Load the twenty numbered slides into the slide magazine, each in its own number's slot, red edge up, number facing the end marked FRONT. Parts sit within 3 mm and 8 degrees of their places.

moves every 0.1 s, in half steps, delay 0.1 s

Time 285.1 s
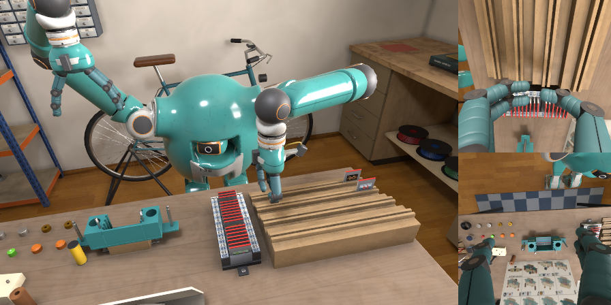C533 R410567414500600499599500517126t500425646i512574647m488574647e369547463 L521620384500600499516499401014t500516629i512485630m488485630e579569431

L607494532
L605496531
L604498532e557512570
L604502532e553514574
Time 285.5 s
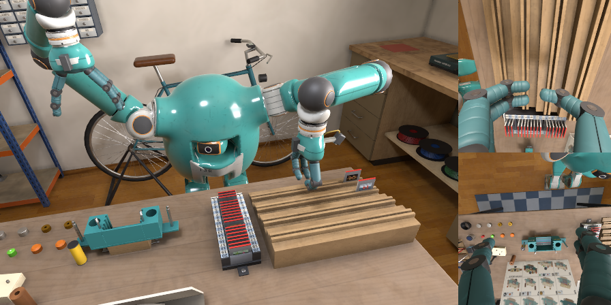C533 R410567414500600499599500517126t500425646i512574647m488574647e369547463 L544618392500600499516499401014t500516629i512485630m488485630e595572445

L604506532e547518573
L604510532e541520573
L604514532e534518571
L600522530
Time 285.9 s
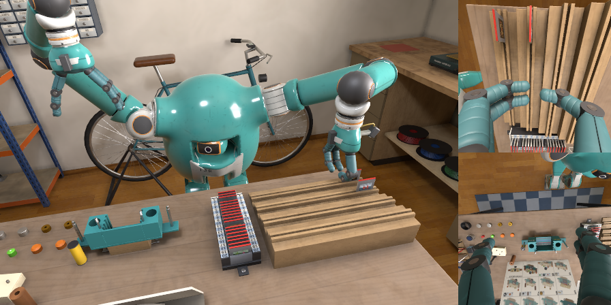C533 R410567414500600499599500517126t500425646i512574647m488574647e369547463 L567619399500600500516500401014t500516629i512485630m488485630e606576462

L589528527
L560530517
L531526508
L510518502
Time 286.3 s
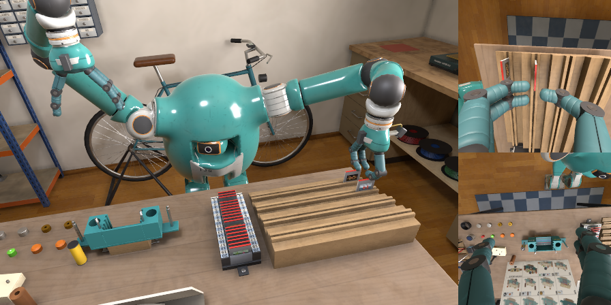C533 R410567414500600499599500517126t500425646i512574647m488574647e369547463 L585625405500600500516500401014t500516629i512485630m488485630e611580474

L500512500
hold
L500502500
hold
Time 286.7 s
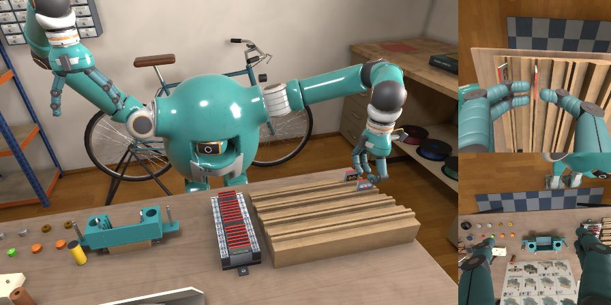C533 R410567414500600499599500517126t500425646i512574647m488574647e369547463 L587628405500600500516500401014t500516629i512485630m488485630e611581475

hold
L502514499t500495500i500505500m500504500
L502524499
L502520499i500505500m500504500
L500510500t500497500i500505500m500505500
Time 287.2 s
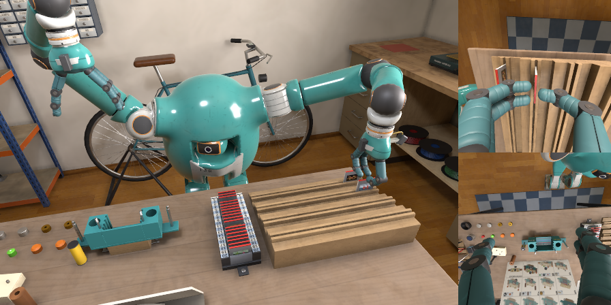C533 R410567414500600499599500517126t500425646i512574647m488574647e369547463 L587631405500600500516500401007t500513629i512488630m488487630e611581475

Lt500497500i500505500
Lt500497500i500505500m500505500
Lt500501500i500499500m500505500
L500498500t500497498i500503498m500502499
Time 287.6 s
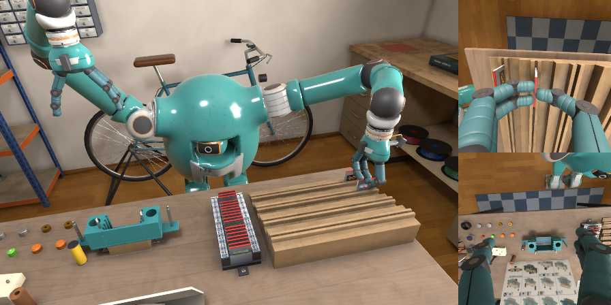C533 R410567414500600499599500517126t500425646i512574647m488574647e369546463 L587632405500600500516500401000t500510630i512493631m488492630e612582475

L500486500t500492494i500506495m500504496
L497472500t500488492i500510494m500507494
L482464497t500490493i500509495m500507495
L459464495t500490494m500508496
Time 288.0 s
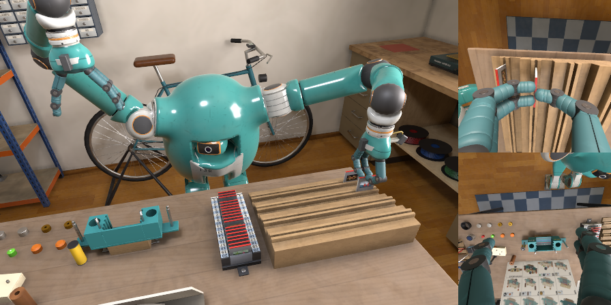C533 R410567414500600499599500517126t500425646i512574647m488574647e369547463 L587629405500600500516500401000t500509628i512493630m488493629e611581475

L428470493
L404478493e481478453
L393482492e474474446
L392486490
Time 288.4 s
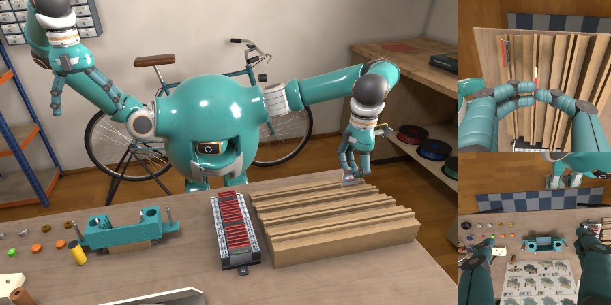C533 R410567414500600499599500517126t500425646i512574647m488574647e369546463 L572622404500600500516500401000t500508628i512493630m488493630e609578468

L392492490
L392494490
L390494492e451476434
L390496492e444474435
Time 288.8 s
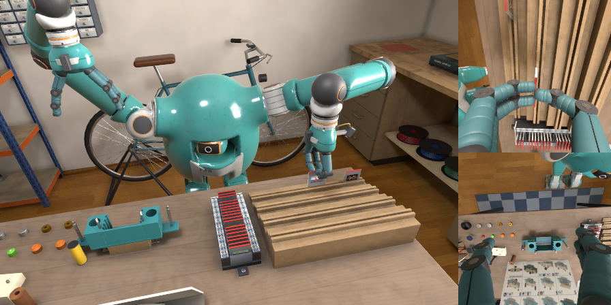C533 R410567414500600499599500517126t500425646i512574647m488574647e369546463 L548620401500600500516500401000t500508628i512494630m488493630e601573453

L392498490e438476434
L392498490
L392500490
L392502490
